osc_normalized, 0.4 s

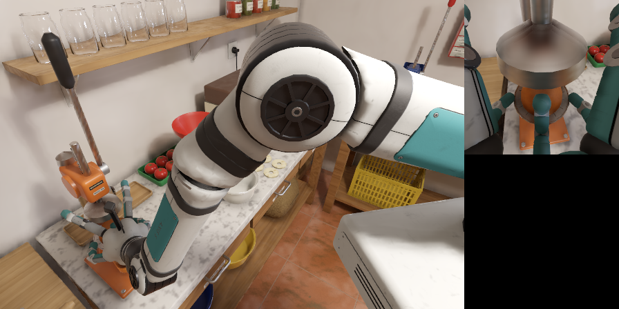R 393 665 1073, 76 54 -36, 11 -65 -75, 114, tips 0 -118 127, 112 -36 129, 32 44 146, 13 -18 97, -52 -17 147. Camera -75 423 1607, 80 -12 -59, -16 -99 -1

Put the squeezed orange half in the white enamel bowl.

[0.016, 0.013, -0.005, 0.000, 0.000, 0.000, -0.42, 0.000, 0.000, 0.000, 0.000, 0.000, 0.000, -0.022, -0.028, 0.000, -0.006, 0.003, -0.007, 0.034, 0.004, 0.002]
